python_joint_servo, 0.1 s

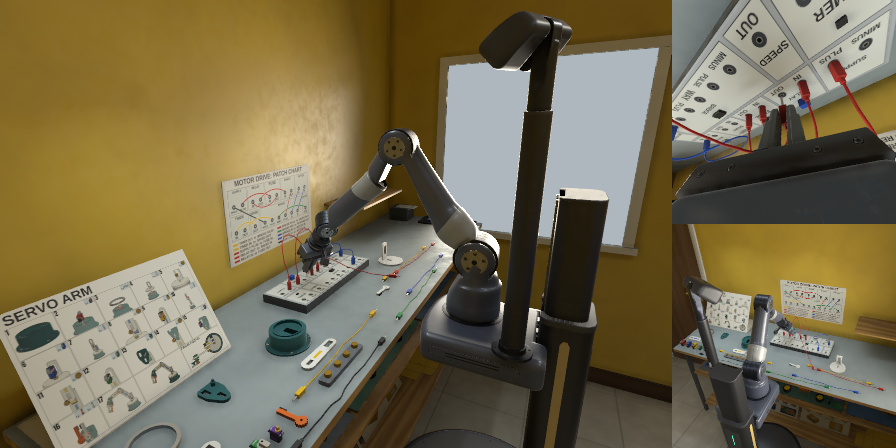R joints -5 42 89 -41 23 62, 627 -4 89, 51 -21 -83, 39 92 0, 11. Torso joints 525. Base. Camera -106 1036 606, 49 -83 -27, -87 -50 -3
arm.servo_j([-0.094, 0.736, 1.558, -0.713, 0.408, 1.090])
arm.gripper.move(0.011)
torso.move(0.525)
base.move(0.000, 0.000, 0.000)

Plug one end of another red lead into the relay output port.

arm.servo_j([-0.079, 0.771, 1.566, -0.886, 0.324, 1.215])
arm.gripper.move(0.000)
